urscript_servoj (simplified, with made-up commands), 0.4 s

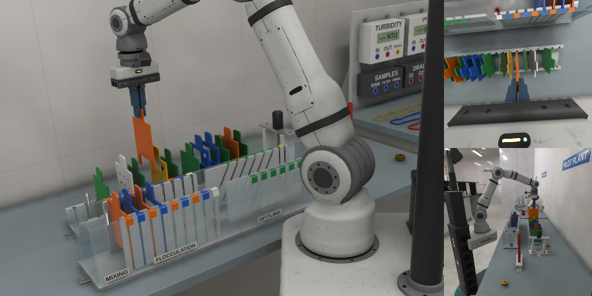R joints 31 21 89 0 69 19, 524 -278 1071, 0 0 -100, 76 65 0, 3. Torso joints 461. Base. Camera 138 931 1422, 14 -93 -35, -99 -13 -7
servoj([0.5393, 0.3735, 1.5569, 0.0001, 1.2111, 0.3230])
rq_move(248)
set_torso([0.461])
set_base([0.000, 0.000, 0.0000])

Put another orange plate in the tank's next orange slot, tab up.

servoj([0.4805, 0.2412, 1.5556, 0.0000, 1.3456, 0.3817])
rq_move(255)
